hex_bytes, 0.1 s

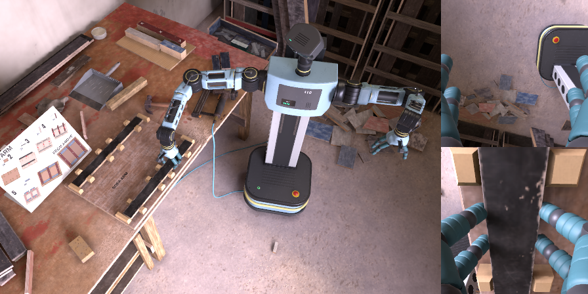R -262 1538 1026, -1 100 -2, -87 0 50, 43, tips 19 -30 130, 19 28 131, -19 27 130, -19 -31 131. L 732 1339 944, 0 100 0, -98 0 19, 112, tips 19 66 131, 19 -66 131, -19 -66 131, -19 66 131. Base. Camera 2382, -1 81 59, 100 1 0

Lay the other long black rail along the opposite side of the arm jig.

7F0806820800800800BE280073384D8009338C08009268B38006B38B3800800800800800800000800800800800800800800800800800800800800800800
